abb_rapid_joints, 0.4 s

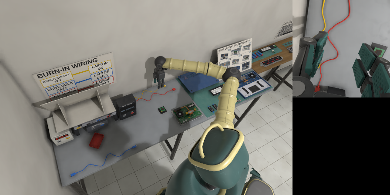R joints 137 79 40 101 95 86 -42, 640 -626 172, -1 -4 -100, -86 50 -1, 56. Torso joints 627. Base. Camera 175 324 1325, 32 -53 -79, -83 -55 3
MoveAbsJ [136.6,78.8,40.0,100.7,95.2,85.9,-41.7], vmax, fine, tool0;
g_MoveTo 55.9;
Set_torso [627.5];
Set_base [0.0,0.0,0.0];

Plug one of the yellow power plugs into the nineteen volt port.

MoveAbsJ [131.5,80.3,36.7,92.0,93.9,79.2,-51.4], vmax, fine, tool0;
Set_base [-0.1,0.0,0.0];
